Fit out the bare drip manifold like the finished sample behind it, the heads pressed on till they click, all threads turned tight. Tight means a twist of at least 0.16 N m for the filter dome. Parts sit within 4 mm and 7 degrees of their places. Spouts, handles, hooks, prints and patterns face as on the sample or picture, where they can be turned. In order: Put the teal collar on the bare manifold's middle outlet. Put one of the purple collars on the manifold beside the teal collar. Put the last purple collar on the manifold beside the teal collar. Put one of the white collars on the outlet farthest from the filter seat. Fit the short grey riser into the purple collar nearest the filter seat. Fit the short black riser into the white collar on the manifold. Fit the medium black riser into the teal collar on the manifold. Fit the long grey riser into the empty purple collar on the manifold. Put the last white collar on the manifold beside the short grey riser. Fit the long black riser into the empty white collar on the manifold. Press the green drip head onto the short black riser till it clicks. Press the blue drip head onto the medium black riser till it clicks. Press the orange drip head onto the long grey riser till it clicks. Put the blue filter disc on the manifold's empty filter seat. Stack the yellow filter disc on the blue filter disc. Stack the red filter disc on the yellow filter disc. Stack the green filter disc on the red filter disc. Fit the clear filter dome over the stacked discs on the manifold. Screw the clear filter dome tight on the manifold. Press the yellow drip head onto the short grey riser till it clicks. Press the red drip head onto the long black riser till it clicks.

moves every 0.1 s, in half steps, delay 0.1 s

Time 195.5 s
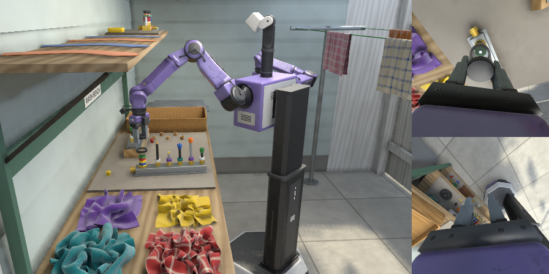C519 R588619827500600500591500459033e661592795 L420638638500600500551500586051e483536664

L498512501
L495522503
L496528505
L497528502
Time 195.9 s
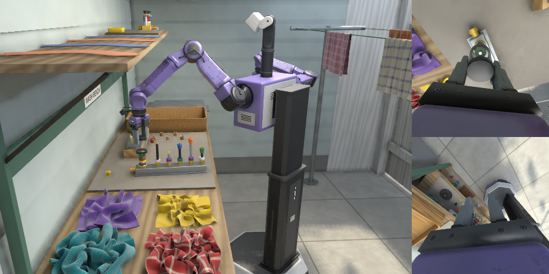C519 R588619827500600500591500459033e661592795 L419641638500600500551500586051e482537664

L498530501
L502536499
L502546499
L500550500
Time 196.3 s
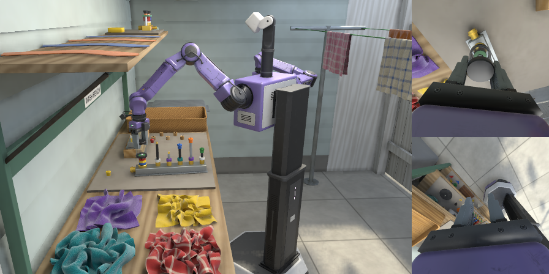C519 R588619827500600500591500459033e661592795 L419648638500600500551500586051e479540664

L500550500
L498544501
L500536500
L500524500
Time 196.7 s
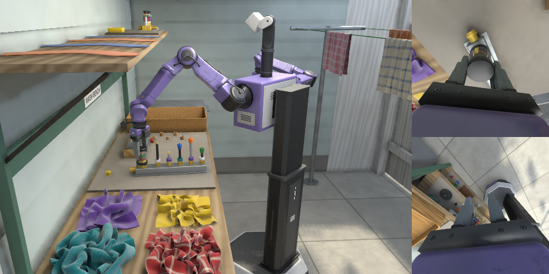C519 R588619827500600500591500459033e661592795 L419656638500600500551500586051e475544663

L501514502
hold
hold
L497508502498542501500
